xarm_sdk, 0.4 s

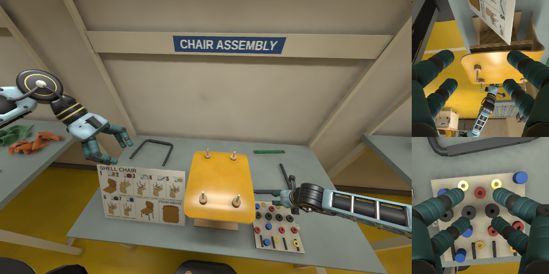R 413 -319 856, 32 -3 -95, -8 -100 1, 29, tips 19 -24 130, 19 21 129, -19 20 129, -19 -20 129. L 389 307 1170, -7 -45 -89, 99 -16 0, 55, tips 19 36 131, 19 -35 131, -19 -35 131, -19 36 131. Base. Camera 135 7 1504, 72 6 -70, 8 -100 0
right.set_servo_cartesian([413.2, -318.6, 855.5, 179.7, -18.7, -4.7])
right.set_gripper_position(217)
right.move_thumb(18.6, -24.1, 129.5)
right.move_index(18.6, 20.6, 129.0)
right.move_middle(-18.6, 20.5, 128.8)
right.move_ring(-18.6, -20.1, 128.8)
left.set_servo_cartesian([388.6, 306.5, 1169.8, -179.8, 26.9, 81.1])
left.set_gripper_position(417)
left.move_thumb(18.5, 35.6, 131.1)
left.move_index(18.6, -35.4, 131.3)
left.move_middle(-18.6, -35.4, 131.4)
left.move_ring(-18.6, 35.5, 131.3)
base.move(0.0, 0.0, 0.0)

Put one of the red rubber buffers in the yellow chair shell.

right.set_servo_cartesian([438.5, -318.2, 783.4, 179.9, -18.0, -0.4])
right.set_gripper_position(188)
right.move_thumb(18.6, -23.6, 130.7)
right.move_index(18.6, 20.8, 130.4)
right.move_middle(-18.6, 20.9, 130.3)
right.move_ring(-18.6, -20.7, 130.2)
left.set_servo_cartesian([388.2, 306.6, 1169.9, -179.8, 27.0, 81.1])
left.set_gripper_position(422)
left.move_thumb(18.5, 35.8, 131.2)
left.move_index(18.6, -35.8, 131.4)
left.move_middle(-18.6, -35.8, 131.4)
left.move_ring(-18.6, 35.9, 131.3)
